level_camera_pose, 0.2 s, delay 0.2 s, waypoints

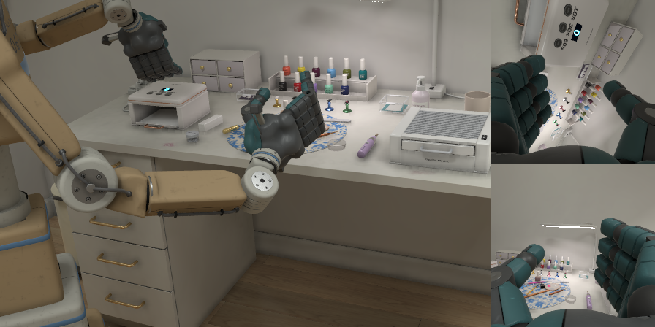R 52 457 1404, 31 -42 85, 93 -8 -37, 80, tips 0 -57 180, 43 48 184, 14 48 184, -14 48 184, -43 48 184. L -286 486 1942, 28 73 62, -3 -64 77, 83, tips 0 60 181, 43 -49 184, 14 -49 184, -14 -49 184, -43 -49 184. Camera 719, -3 40 92, 100 9 0
R513614601531458585593492463080t500500500i500500500m500500500r500500500l500500500 L429621736528573562497436577083t500500500i500500500m500500500r500500500l500500500

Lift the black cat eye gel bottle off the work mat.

R513613601530455584592492463067t500506500i500496500m500496500r500496500l500496500 L446624726530582549449470581057t500484500i500513500m500513500r500513500l500513500
